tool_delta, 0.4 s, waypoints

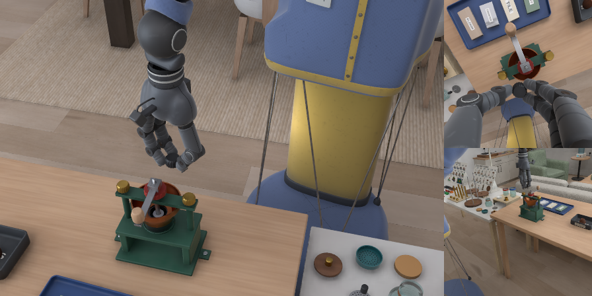R -94 680 731, 0 100 0, -75 0 66, 19, tips 0 -21 176, 15 20 177, -15 20 177. Camera 925, 0 67 74, 100 0 0

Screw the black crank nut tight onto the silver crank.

R525510492500500417485t500510497i500492497m500493497
